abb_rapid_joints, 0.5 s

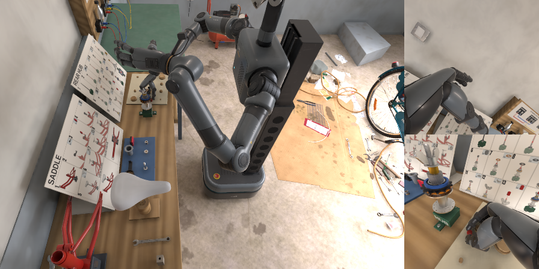R joints 52 63 -72 108 66 -35 59, 572 -94 826, -23 45 -86, 96 22 -15, 0, tips 16 35 123, 24 58 125, 6 44 71, -13 40 63. L joints 32 59 15 115 -105 57 -96, 548 170 1321, 39 -91 -16, -92 -38 -9, 96, tips 17 13 122, 29 -106 123, 6 -107 125, -18 -107 121. Torso joints 619. Base. Camera 404 876 1754, -9 -60 -79, -100 6 7
T_ROB_R: MoveAbsJ [51.5,63.5,-71.6,108.2,65.8,-34.9,59.3], vmax, fine, tool0;
T_ROB_R: g_MoveTo 0.0;
T_ROB_R: Set_thumb [15.8,34.8,122.9];
T_ROB_R: Set_index [24.5,57.8,124.7];
T_ROB_R: Set_middle [5.6,43.9,71.2];
T_ROB_R: Set_ring [-13.2,40.4,63.1];
T_ROB_L: MoveAbsJ [31.7,58.6,14.7,114.6,-104.6,56.6,-96.0], vmax, fine, tool0;
T_ROB_L: g_MoveTo 96.0;
T_ROB_L: Set_thumb [16.8,12.6,122.0];
T_ROB_L: Set_index [29.1,-106.0,123.5];
T_ROB_L: Set_middle [5.6,-106.9,124.6];
T_ROB_L: Set_ring [-18.0,-107.0,121.0];
Set_torso [619.1];
Set_base [0.0,0.0,0.0];

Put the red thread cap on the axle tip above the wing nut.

T_ROB_R: MoveAbsJ [51.9,64.2,-71.0,109.2,65.7,-35.7,60.4], vmax, fine, tool0;
T_ROB_R: Set_thumb [18.5,44.6,120.5];
T_ROB_R: Set_index [23.5,47.7,121.1];
T_ROB_R: Set_middle [5.6,43.9,66.3];
T_ROB_R: Set_ring [-13.2,40.4,58.2];
T_ROB_L: MoveAbsJ [31.6,58.6,14.8,114.6,-104.6,56.6,-96.0], vmax, fine, tool0;
